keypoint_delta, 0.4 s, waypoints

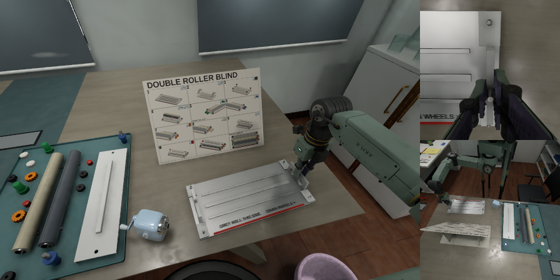R 296 542 400, 0 100 -1, 95 0 30, 7. Base. Head 2 45. Camera 1345, 0 70 71, 100 0 0

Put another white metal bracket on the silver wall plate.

R512500504509500502495500497 B500500500 E501500
